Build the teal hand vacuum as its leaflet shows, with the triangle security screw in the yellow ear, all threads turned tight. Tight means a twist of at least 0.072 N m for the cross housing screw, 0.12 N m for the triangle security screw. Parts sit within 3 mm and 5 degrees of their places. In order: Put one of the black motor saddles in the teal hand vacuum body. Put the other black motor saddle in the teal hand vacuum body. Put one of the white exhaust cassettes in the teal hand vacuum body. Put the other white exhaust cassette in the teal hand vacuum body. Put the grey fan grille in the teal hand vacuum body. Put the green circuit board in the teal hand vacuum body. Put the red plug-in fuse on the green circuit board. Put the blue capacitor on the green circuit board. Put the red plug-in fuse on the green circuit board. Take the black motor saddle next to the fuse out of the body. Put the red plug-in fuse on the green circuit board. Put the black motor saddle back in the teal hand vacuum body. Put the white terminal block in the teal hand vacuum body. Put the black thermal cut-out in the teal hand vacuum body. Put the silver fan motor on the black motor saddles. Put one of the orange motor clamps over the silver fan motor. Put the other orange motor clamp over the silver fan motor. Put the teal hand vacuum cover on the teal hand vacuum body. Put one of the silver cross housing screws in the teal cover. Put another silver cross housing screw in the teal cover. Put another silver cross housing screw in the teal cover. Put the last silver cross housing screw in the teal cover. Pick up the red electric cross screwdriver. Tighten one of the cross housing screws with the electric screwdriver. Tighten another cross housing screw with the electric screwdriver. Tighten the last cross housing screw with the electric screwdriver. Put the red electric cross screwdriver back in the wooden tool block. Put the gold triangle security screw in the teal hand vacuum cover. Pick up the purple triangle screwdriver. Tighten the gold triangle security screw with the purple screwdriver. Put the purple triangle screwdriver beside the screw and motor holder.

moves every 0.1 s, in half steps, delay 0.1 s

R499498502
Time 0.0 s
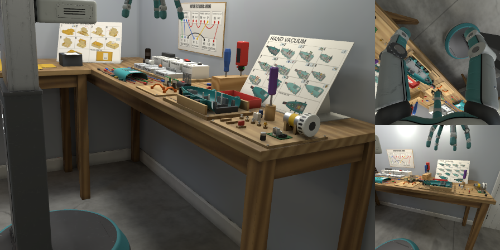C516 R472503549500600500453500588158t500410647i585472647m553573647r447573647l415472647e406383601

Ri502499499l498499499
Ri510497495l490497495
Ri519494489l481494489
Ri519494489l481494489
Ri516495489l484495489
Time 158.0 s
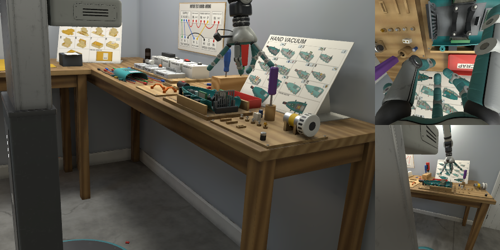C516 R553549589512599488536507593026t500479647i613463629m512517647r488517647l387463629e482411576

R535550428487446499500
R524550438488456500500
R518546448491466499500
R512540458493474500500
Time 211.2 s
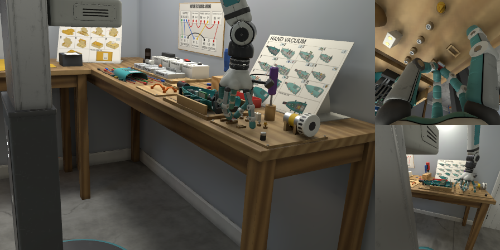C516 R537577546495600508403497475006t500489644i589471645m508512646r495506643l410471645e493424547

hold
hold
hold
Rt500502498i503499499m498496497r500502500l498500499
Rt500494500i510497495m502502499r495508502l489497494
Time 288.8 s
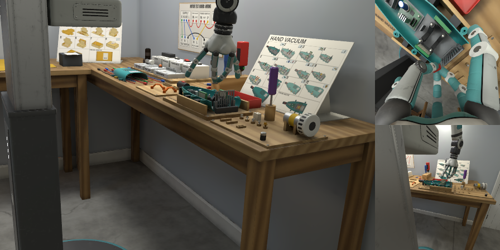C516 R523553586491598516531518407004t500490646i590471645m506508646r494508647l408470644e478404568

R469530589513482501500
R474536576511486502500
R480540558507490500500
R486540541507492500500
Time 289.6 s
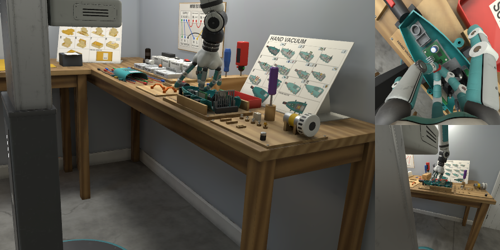C516 R515568609487596524546527415004t500490646i590471645m506508646r494508647l408470644e484415580

R499500497
hold
hold
hold
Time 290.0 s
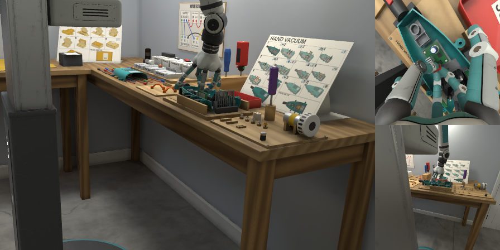C516 R516568609487596524546527415004t500490646i590471645m506508646r494508647l408470644e484415580

R499498497
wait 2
R499500497504498500500
R500504496508496502500
R500506496506498501500
hold
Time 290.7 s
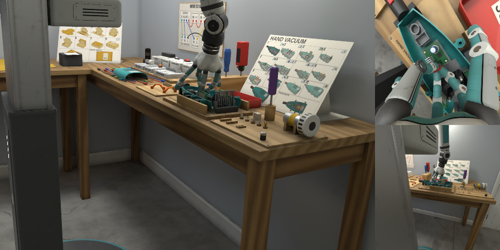C516 R516569609486595527547531417004t500490646i590471645m506508646r494508647l408470644e485416578

R498500499
hold
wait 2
R500500500
hold
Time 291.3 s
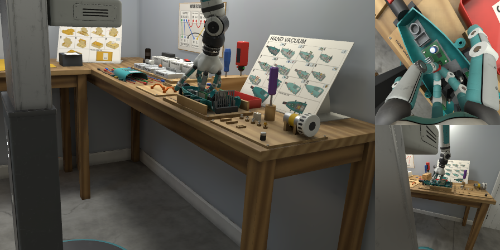C516 R516569609486595528547531417004t500490646i590471645m506508646r494508647l408470644e485416578

R498502499
hold
hold
hold
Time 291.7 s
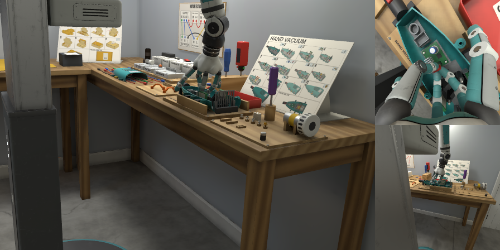C516 R516570609486595527547531417004t500490646i590471645m506508646r494508647l408470644e486417579

R499500497
hold
hold
hold
R497500498
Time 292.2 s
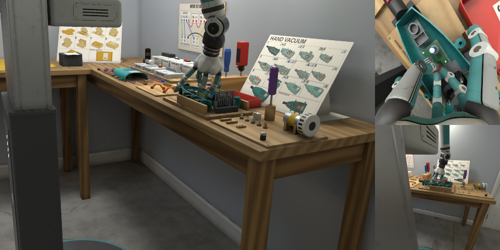C516 R516570609486595528547531417004t500490646i590471645m506508646r494508647l408470644e486417579

hold
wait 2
Rt500504498m497497498r503497498
Rt500499500m500499500r500499500
Rm500501500r500501500
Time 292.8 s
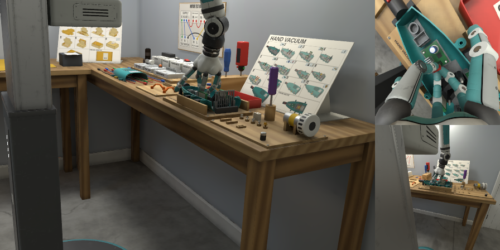C516 R516570609486595528547531417005t500490646i590471645m507508647r494508647l408470644e486417579

Rm500501500r499501500
Rt500500499m500501499
Rt500499499m501501499r499501499
Rt500498500
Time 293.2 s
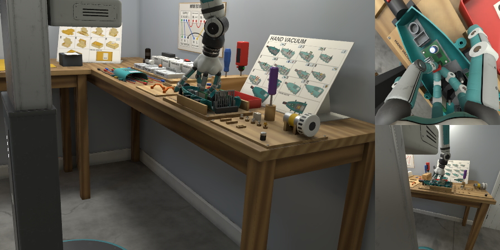C516 R516570609486595527547531417008t500488646i590471645m507510646r492509647l408470644e486417579

Rt500498500m501501500r499501500
Ri503499499r499502500l497499499
R498496499i512496493l488496493
R498494499i513496492m500501500
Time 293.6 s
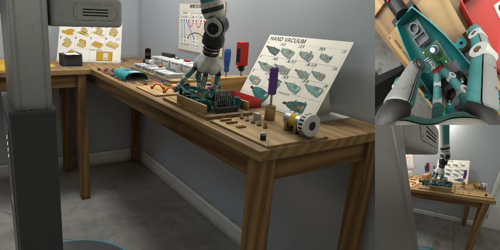C516 R516570609486595528547531417011t500486646i594470643m508510646r492511646l404469643e486417579

R498494499i512496492l493497495
R497494501500498500500t500500501i511496492l495498496
R497494501i509497493l495498496
R497494501i507497494l493498494
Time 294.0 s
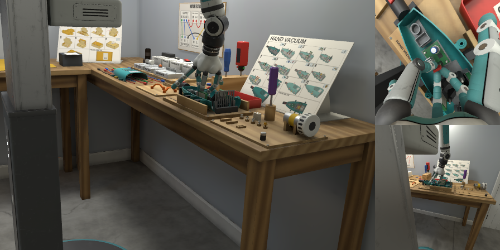C516 R515569609486595527547531417012t500486646i608465633m508511646r491511646l396466637e485416579

R497494501l493498494
R497496501i503499497l496499496
hold
Rl496499496
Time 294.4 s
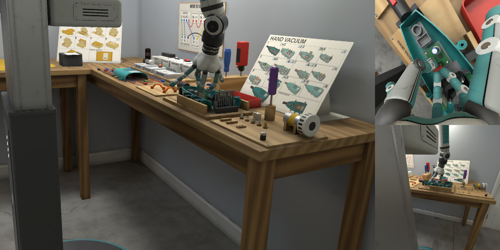C516 R515569610486595527547531417012t500486647i612463630m508511646r491511646l392465634e485416579

Rl493498494
hold
R498496499
Rl497499497
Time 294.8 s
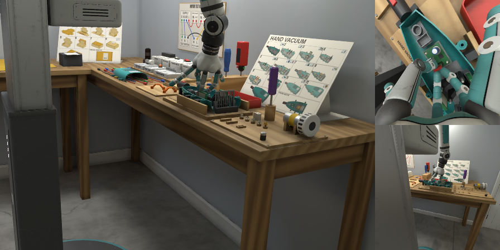C516 R515569610486595527547531417012t500486647i613463629m508511646r491511646l388464630e485416579

R501494498
R501494498
hold
hold
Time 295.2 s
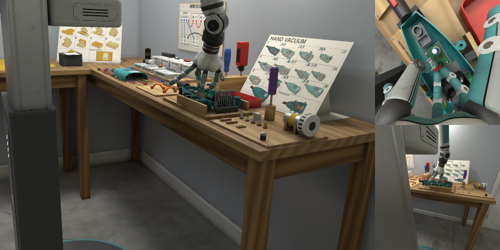C516 R515568610486595527547531417012t500486647i613463629m508511646r491511646l388464630e484415579

hold
Rt500507499i499500500m499499501r502498500l495498495
hold
Rm499499500
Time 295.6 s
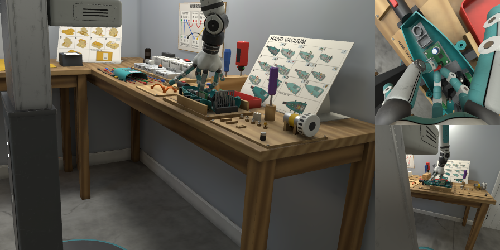C516 R515568610486595527547531417008t500491646i612464630m508511647r492510647l386463628e484415579

Rl498499498
hold
Rt500501500
hold
hold
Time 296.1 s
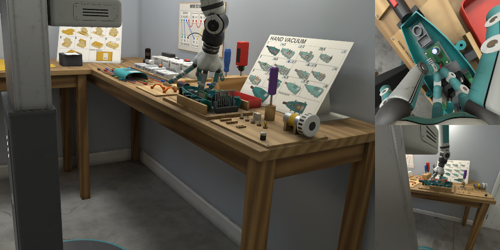C516 R515568610486595527547531417005t500493646i612463629m508510647r493510647l384462626e484415579

Rt500501499
hold
Rt500502498
Rt500501499
Rt500502499m498498500r501498500
